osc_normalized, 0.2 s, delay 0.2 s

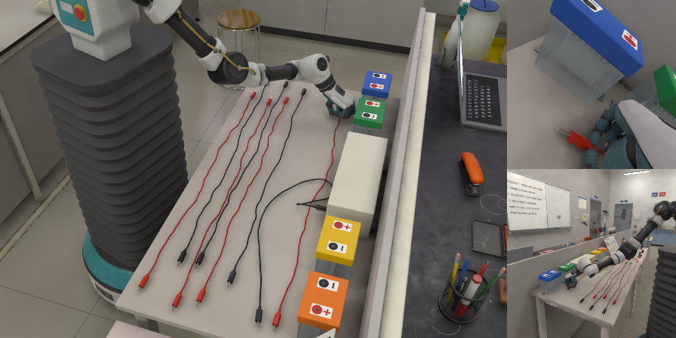R 456 -578 -5, 0 0 -100, 30 -95 0, 0, tips 17 36 106, 20 54 107, 7 44 66, -9 40 58, -21 39 53. Base. Camera -849 -1136 1019, 60 43 -67, 58 -81 0

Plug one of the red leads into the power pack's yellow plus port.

[-0.003, -0.001, 0.031, 0.000, 0.000, 0.000, 1.00, 0.000, 0.000, 0.000, 0.000, 0.000, 0.000, 0.000, 0.000, 0.000, 0.000, 0.000, 0.000, 0.000, 0.000, 0.000, 0.000, 0.000, 0.000]
